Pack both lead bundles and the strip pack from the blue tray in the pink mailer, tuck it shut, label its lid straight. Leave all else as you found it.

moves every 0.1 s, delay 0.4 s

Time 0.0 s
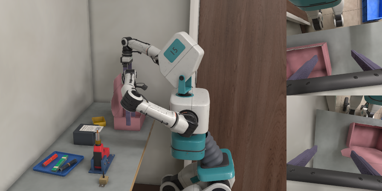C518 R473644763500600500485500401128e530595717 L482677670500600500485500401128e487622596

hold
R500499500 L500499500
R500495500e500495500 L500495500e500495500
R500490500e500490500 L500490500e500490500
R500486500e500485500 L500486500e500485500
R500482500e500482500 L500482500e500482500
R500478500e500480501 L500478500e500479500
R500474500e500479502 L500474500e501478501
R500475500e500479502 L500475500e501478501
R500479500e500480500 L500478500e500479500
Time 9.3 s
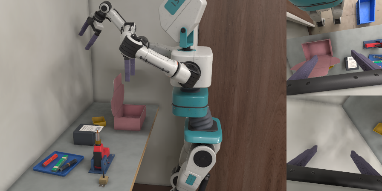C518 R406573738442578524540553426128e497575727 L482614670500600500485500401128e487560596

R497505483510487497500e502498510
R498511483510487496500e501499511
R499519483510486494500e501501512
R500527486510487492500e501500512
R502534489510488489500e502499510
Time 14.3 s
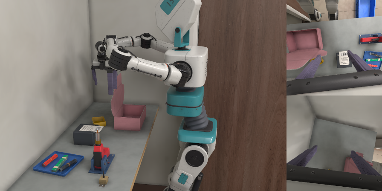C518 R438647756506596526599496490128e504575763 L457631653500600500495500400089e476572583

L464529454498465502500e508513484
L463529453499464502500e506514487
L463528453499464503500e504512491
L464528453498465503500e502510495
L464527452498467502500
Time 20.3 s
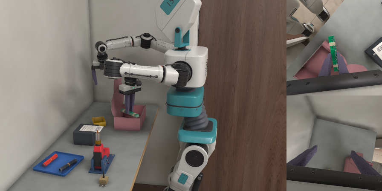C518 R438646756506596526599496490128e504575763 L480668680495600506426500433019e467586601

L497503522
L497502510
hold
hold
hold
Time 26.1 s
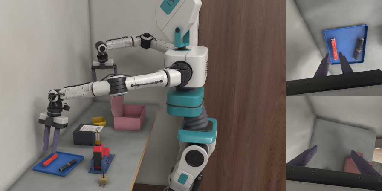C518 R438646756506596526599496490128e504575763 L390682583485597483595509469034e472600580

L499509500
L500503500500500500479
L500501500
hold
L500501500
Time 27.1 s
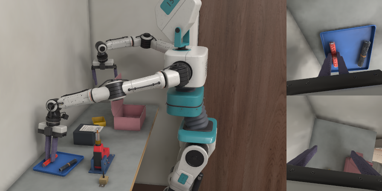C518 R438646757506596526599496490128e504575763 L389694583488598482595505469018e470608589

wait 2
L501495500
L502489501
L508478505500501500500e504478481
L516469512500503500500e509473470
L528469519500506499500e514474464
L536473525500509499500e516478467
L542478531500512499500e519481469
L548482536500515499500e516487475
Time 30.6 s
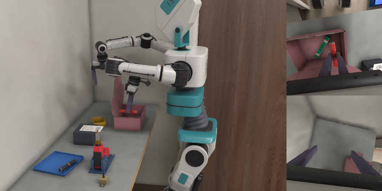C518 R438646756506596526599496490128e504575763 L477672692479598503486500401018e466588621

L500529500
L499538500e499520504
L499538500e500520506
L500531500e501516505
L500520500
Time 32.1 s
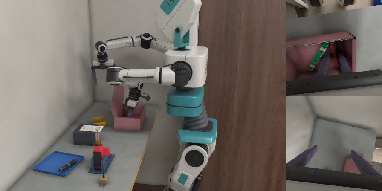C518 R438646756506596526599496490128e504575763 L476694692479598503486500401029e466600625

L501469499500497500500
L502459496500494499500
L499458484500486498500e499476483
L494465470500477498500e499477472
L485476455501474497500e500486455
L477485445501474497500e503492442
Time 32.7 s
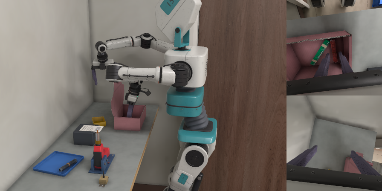C518 R438647756506596526599496490128e504575763 L477684692479598503489501401033e466596623

L472490440500476497500e508494438
L470493439500478497500
L469495440500480498500
L467496440500482498500
L466497441500483498500
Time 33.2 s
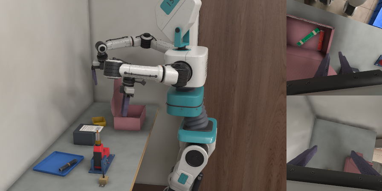C518 R438647756506596526599496490128e504575763 L470669670484599497531502405033e466586603

L465498442500484499500e525503458
L465499443500485499500e524500466
L465500443500486499500
L464502443499487499500
L464504443499489499500
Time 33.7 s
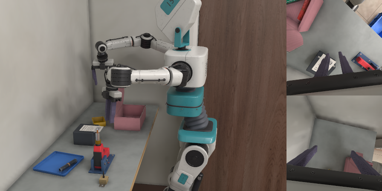C518 R438646756506596526599496490128e504575763 L453667637490599494562502422033e478588572

L463505444500490500500
L463507444500491500500
L463511445499494500500e501502499
L464516448499496500500
L468521456
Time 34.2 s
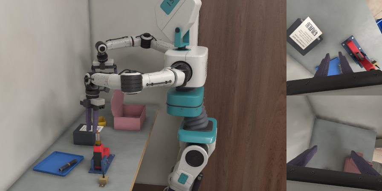C518 R438647756506596526599496490128e504575763 L434667606494600493579500439033e489590557

L474526465
L483523478
L491516490
L496508497
hold
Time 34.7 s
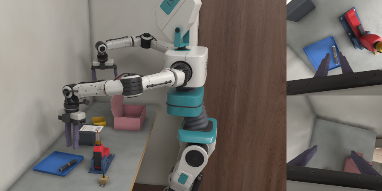C518 R438646756506596526599496490128e504575763 L417676578497600493585499447033e489594557

hold
hold
L500506500500498500495
L500512499500496500500
L499520499500496500500
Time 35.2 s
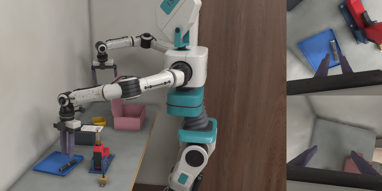C518 R438646756506596526599496490128e504575763 L414682573496600493584500446033e487597559

L499523499500497501500
L499519499
L498511500
L497507502500500500500
L498506502
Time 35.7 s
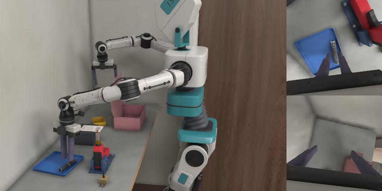C518 R438646756506596526599496490128e504575763 L413688573496600492587500450028e486599560

hold
L500502500500500500484
hold
L500501500
hold
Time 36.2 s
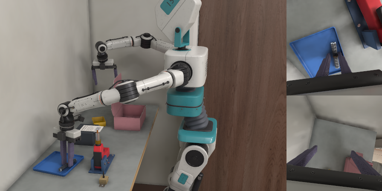C518 R438647756506596526599496490128e504575763 L413694573496600492587500451028e484601562

hold
hold
L500501500500500500493
L500501500500500500504e499496501
hold
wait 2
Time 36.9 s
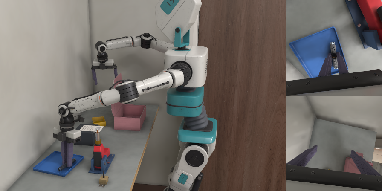C518 R438646756506596526599496490128e504575763 L413694573496600492587500451018e484602562

L500496500
L501489502
L505477508
L511469516500502500500
L518466528500505500500
L525468538500507499500
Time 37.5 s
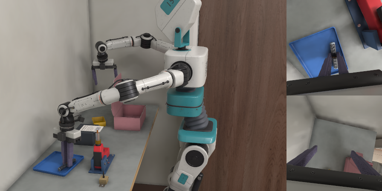C518 R438647756506596526599496490128e504575763 L413694573496600492587500451019e484601562

L531472546500509499500
L534477550501511499500e504488497
L537481551501512499500
L538485552500514499500
L539488552500515499500
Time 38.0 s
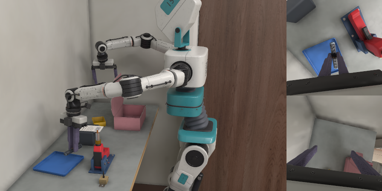C518 R438646756506596526599496490128e504575763 L420678585495600492584500446019e489595557

L539490553501516499500
L540493553501518499500e485492518
L540495553500519499500
L540496553500520499500
L540498554500521499500
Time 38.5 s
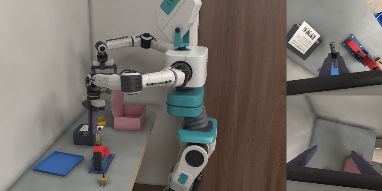C518 R438647756506596526599496490128e504575763 L439668613493600493568500427019e489590558

L538499554501521499500e477493541
L536500555501521499500e478492546
L533502557501521499500
L529503559501520499500
L524504561501517499500
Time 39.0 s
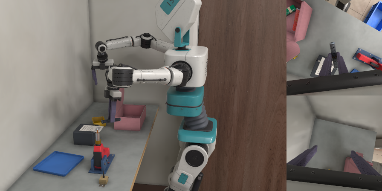C518 R438647756506596526599496490128e504575763 L460665642491600496538499408019e478587571

L520505563501515500500e492502564
L515506564501513500500e498502564
L511507564501510500500
L507507564501506500500
L504507563
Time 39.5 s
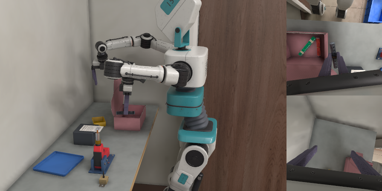C518 R438646756506596526599496490128e504575763 L476667673492600499502499400019e467586602

L502507558
L501506550
L499504535
L498503520e509500517
L497501509e504498507
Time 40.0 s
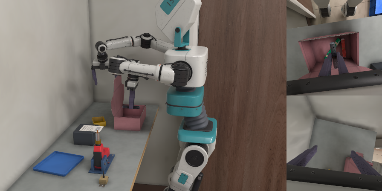C518 R438647756506596526599496490128e504575763 L481670708492600500486499401019e469590636

hold
hold
hold
hold
hold
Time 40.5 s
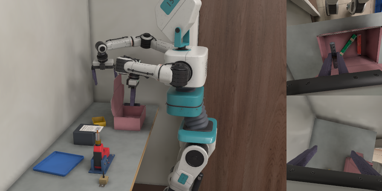C518 R438647756506596526599496490128e504575763 L481672725492600501486500401019e475592651

L500508499
L500517499
L500530500
L500538500
L500538500
L500531501
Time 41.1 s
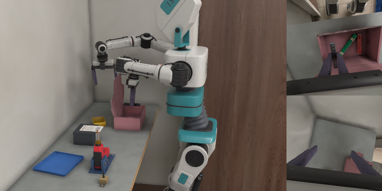C518 R438646756506596526599496490128e504575763 L481674725492600501486500401019e475593651

L500520500
L500510500500500501511e501502500
L500504500e501498501
L500501500
hold
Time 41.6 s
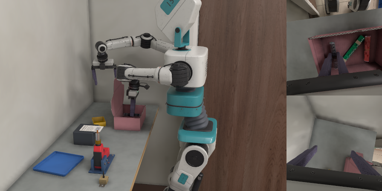C518 R438647756506596526599496490128e504575763 L481691725492600501487500401019e476604653

hold
hold
hold
hold
R502492502498500498500 L500492500
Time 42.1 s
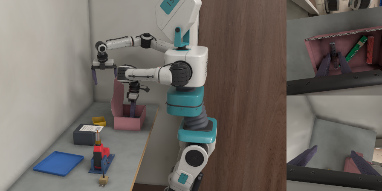C518 R438646756506596526599496490128e504575763 L481694725491600501487500401030e476605653

R505483504496500495500 L500481500
R508469507494501492500 L500465500
R510461508492501490500 L499452500500501500500
R509466507493501491500 L496447501500503502500
R507477505495500494500 L492450501499504504500e501467498
R503489502498500497500 L488463501498505506500
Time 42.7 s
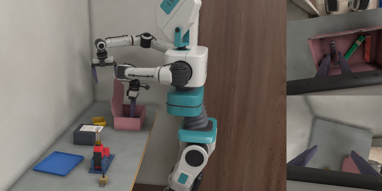C518 R439641758511597523599491490128e504575763 L481689725491600501486500401030e476603653

L488477502498506506500
L493489501
L497497500
hold
hold
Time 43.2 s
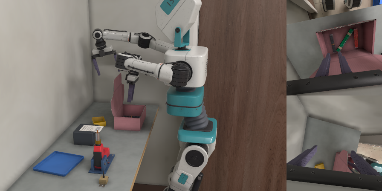C518 R442628761523597513597479491128e501574756 L477664725484599501480497402030e475588651

B499500500
B492500501
B478500503
R502498500500500500500 B463500505
B451500506
B444500507
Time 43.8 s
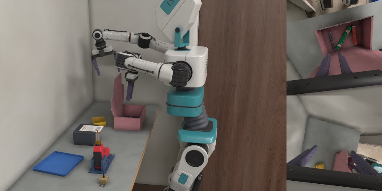C518 R442628761523596514597478490128e501574756 L476663725483599500478496403030e476586651

B443499507
B448499507
B457500506
B470500504
B486500502
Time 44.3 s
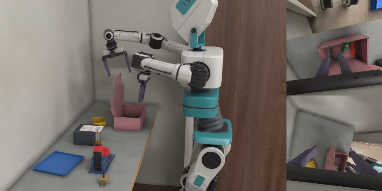C518 R464628753523596514597478492128e520574749 L498663717483599500480496402030e496586645

hold
hold
hold
hold
hold
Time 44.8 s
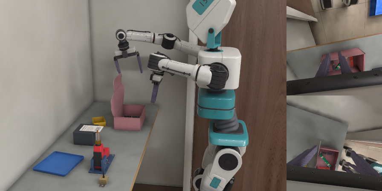C518 R480628747522596515598479494128e538574744 L514663712482598500482496402030e517586639

hold
R495506501500501503460 L495499495
R489513502500503507460 L490497489
R479522504499505512460 L479494478500501500500
R472529505499505515500 L470492467500503500500
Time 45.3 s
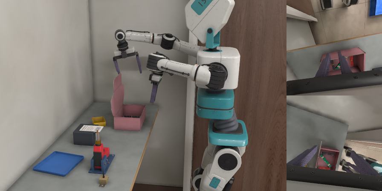C518 R479628747522596514597478494128e537574744 L513663713483599500482496402030e516586639

R476525504499504512500 L462490459501507500500
R485516502500502507460 L458489455502512501500e486494445
R493507501500501503460 L455489454502518501500e490495441
R498502501500501501460 L455489455503524501500e494501441
R499500500500500501478 L455490458504530502500e499505440
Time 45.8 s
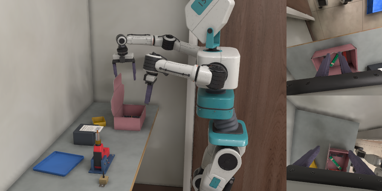C518 R469639749506599512599496488098e539576751 L503660701482598501478497402030e512585629

L455491460504535503500e503507446
R500499500 L460492466505538503500
L464493473505539503500
L468494479505541503500
L471494484505542503500
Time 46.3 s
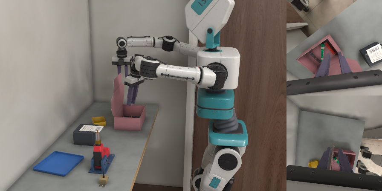C518 R466642749502599512599500486030e539578752 L479654676483597515439501421030e508585596

L475495492505539503500
L477495501505534503500
L483496507503523503500
L489497508502512502500
L494498505500505501500
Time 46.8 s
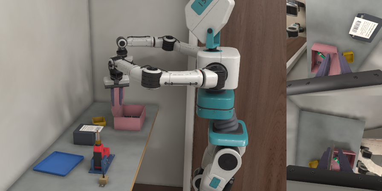C518 R466641749501599512599500486030e540578752 L461650663497594533401503484030e510592582

L497500502
L499500501500500501500
L500500500
hold
R500501500 L500501500
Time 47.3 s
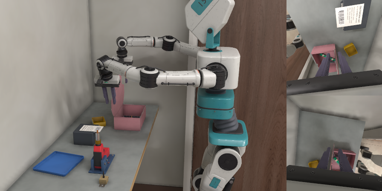C518 R466641749501599512599500486030e540578752 L455649666506593537401501514030e507594592

R500504500 L500505502e499498502
R500509501500499500500 L500511505
R500516503 L501519508
R500522503 L502526510500501501500
R500519502 L501521508
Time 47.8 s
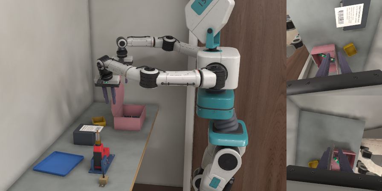C518 R466642749501599512599500486030e540578752 L455649666505593537401500514030e507594592

R500511502 L500513505
R500505501 L500506502
hold
hold
R500500500500500501470 L500500500500500500470
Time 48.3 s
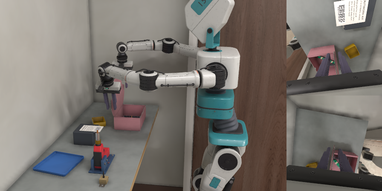C518 R466650750501599512599500487030e540582754 L455659670505593537401499515030e507598594

hold
R500500500 L501500501
hold
L500501500
hold
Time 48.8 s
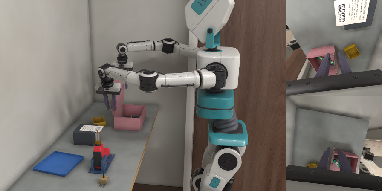C518 R466651750501599512599501487030e540583755 L455660670505593537401499515030e507599595

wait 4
R499501500
hold
hold
R502501498500505500500e500496499 L501501499500496500500
R505501495500512500500 L502501497500491500500
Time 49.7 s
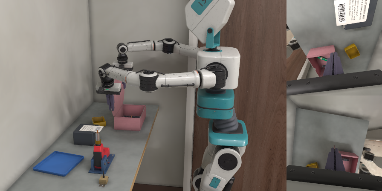C518 R466651750501599512599501487002e540583755 L455660671505593537401499515002e507599595

R509501490500521500500 L503501495500484500500
R513501485500529500500 L504501493500478499500e504493476
R515501480499535499500 L506501493500474499500e504491477
R515501479499537499500 L507501495500472499500
R514501477499538499500 L506501497500472499500
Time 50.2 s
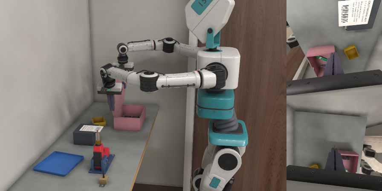C518 R468651749502599512597501475002e540581755 L456660670501593538400499506002e507599592

R513500475499538499500e500494497 L506501498500472499500
R510500473499537499500 L505501499500472499500
R508500472499537500500 L505501500500473499500
R506501472499537500500 L504501501500473499500
R504500471499537500500e497495493 L503501502500472499500
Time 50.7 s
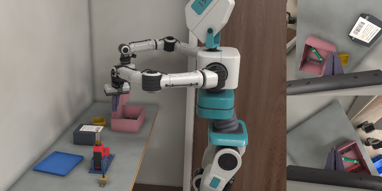C518 R476651739508599508561501421002e541580757 L459660667483592534410499457002e510596580

R502500471499537500500 L502501503500472499500
R500501472499536501500 L502501503500474500500e496492519
R501502473500532504500 L501503502502478502500
R504504474502526507500 L501504498504484506500
R507507477503517511500 L502507493505492509500
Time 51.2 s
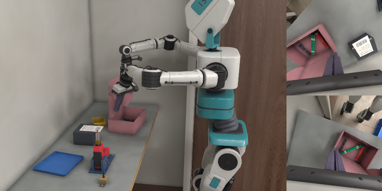C518 R480651725511599500496501400002e541577755 L461660667468592522444500417002e510592581

R510509479505510513500 L501509490506499512500
R512510480507506514500e508479498 L500510487507503514500
R512511480507504514500e505479491 L499511487507505514500
R511512483508502514500 L499511488506506514500
R511513487509500514500 L500512489506507515500
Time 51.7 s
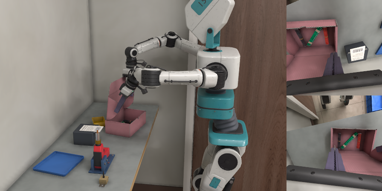C518 R482654712497600500450498413002e543572755 L462662665451586516471502404002e509592583

R510513492510497512500 L501512491505507515500
R509511495509495511518 L501510493504506513500
R506508498507496507500 L501508496502505510500e508512489
R503505500505497504500 L501506498501504506500
R501503500502498502500 L501503499500502503500
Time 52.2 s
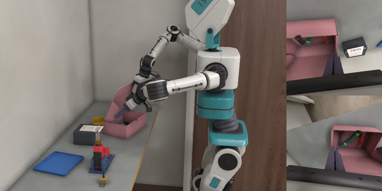C518 R489660703469594515448497415002e545562750 L462668659432565533460503409002e516601567

hold
L500501500
hold
hold
hold
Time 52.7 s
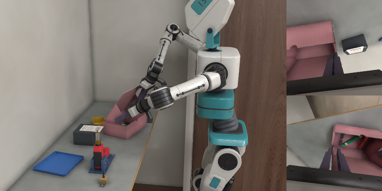C518 R491663702458588521454499411020e544559743 L462671657426554539453500412002e520608561

R503494499
R507487496e506489497
R511474492e511481496
R514462487499502500500
R515453482496509500500
R513450479492517500540
